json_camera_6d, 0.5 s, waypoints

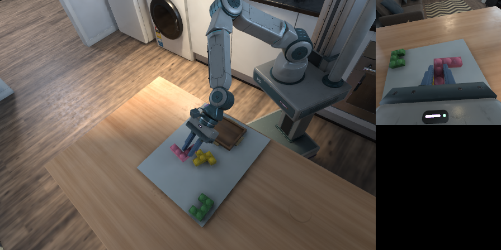R 1 94 810, -52 82 25, -64 -56 52, 24. Base. Camera 783, -12 -59 -80
{"arm": {"position": [0.001, 0.094, 0.810], "rotation": [-0.565, -0.112, -0.817, -0.642, -0.563, 0.521], "gripper": 0.024}, "base": [0.000, 0.000, 0.000]}

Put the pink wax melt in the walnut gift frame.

{"arm": {"position": [0.148, 0.026, 0.831], "rotation": [-0.511, -0.067, -0.857, -0.739, -0.476, 0.477], "gripper": 0.000}, "base": [0.000, 0.000, 0.000]}
